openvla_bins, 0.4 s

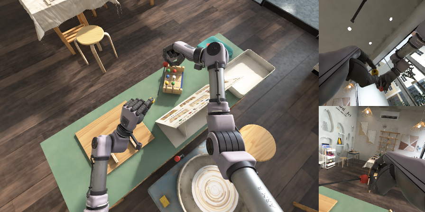R 28 -204 686, -67 30 68, -52 -85 -13, 0, tips 14 39 108, 21 50 109, 5 44 69, -11 40 61, -27 39 55. L -37 -19 593, 64 -70 33, 0 42 91, 9, tips 16 -28 125, 22 -59 125, 5 -44 66, -12 -42 59, -27 -39 53. Base. Head 0 65. Camera 857, 0 -43 -90

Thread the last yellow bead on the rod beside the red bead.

128 128 128 128 128 128 0 128 128 128 128 128 128 128 128 128 128 128 128 128 128 128 144 115 134 121 129 132 0 128 128 128 128 128 128 128 128 128 128 128 128 128 128 128 128 128 128 128 128
